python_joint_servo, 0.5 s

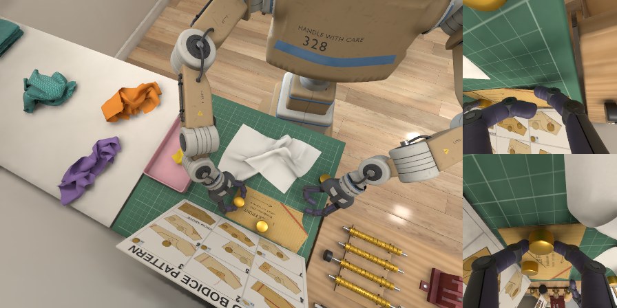R joints 102 19 -125 52 -38 38 -17, 588 -193 803, 17 44 -88, -93 36 0, 28, tips 0 -21 146, 0 24 146. L joints 82 15 -81 76 -54 -19 18, 560 27 803, 44 -43 -79, 55 82 -15, 0, tips 0 0 146, 0 -12 108. Torso joints 385. Base. Camera 674 -141 1522, -32 -15 -94, -24 97 -7
right.servo_j([1.781, 0.332, -2.188, 0.904, -0.667, 0.665, -0.298])
right.gripper.move(0.028)
right.move_thumb(0.000, -0.021, 0.146)
right.move_index(0.000, 0.024, 0.146)
left.servo_j([1.426, 0.266, -1.417, 1.324, -0.937, -0.337, 0.317])
left.gripper.move(0.000)
left.move_thumb(0.000, 0.000, 0.146)
left.move_index(0.000, -0.012, 0.108)
torso.move(0.385)
base.move(0.000, 0.000, 0.000)

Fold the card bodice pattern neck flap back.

right.servo_j([1.781, 0.332, -2.189, 0.903, -0.667, 0.666, -0.298])
right.gripper.move(0.013)
right.move_thumb(0.000, 0.001, 0.137)
right.move_index(0.000, -0.007, 0.132)
left.servo_j([1.406, 0.259, -1.429, 1.301, -0.906, -0.339, 0.291])
left.move_thumb(0.000, 0.001, 0.146)
left.move_index(0.000, -0.012, 0.109)
